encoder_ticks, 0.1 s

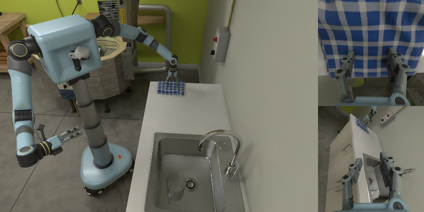R joints 31 23 73 101 -111 48, 474 -208 1243, -19 95 -25, 55 32 77, 41. L joints -25 62 58 89 -55 92, 189 686 922, 7 -11 -99, -74 -67 2, 70. Torso joints 696. Camera 1243 -339 2031, -56 47 -68, 65 76 -1
2399,2315,2883,3195,786,2599,41,1767,2750,2713,3061,1421,3097,70,696

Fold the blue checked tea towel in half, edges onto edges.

2399,2314,2884,3194,786,2600,41,1768,2750,2701,3067,1420,3083,70,696
